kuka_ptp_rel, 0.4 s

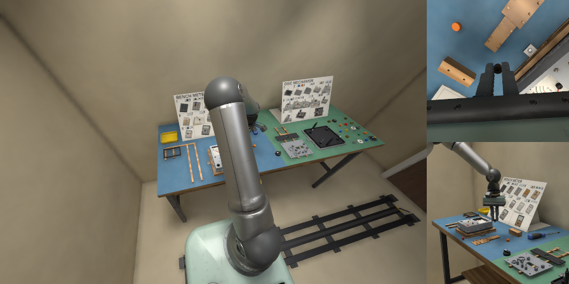R joints -11 42 -44 104 37 49 86, 518 -184 101, 1 0 -100, -68 73 -1, 11. Torso joints 519. Base. Head -14 48. Camera 9 131 728, 64 -16 -75, -24 -97 0

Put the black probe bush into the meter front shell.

PTP_REL {A1 -12.89, A2 -9.05, A3 -1.01, A4 14.81, A5 -2.80, A6 -7.61, A7 2.51}
GRIP(0.0)
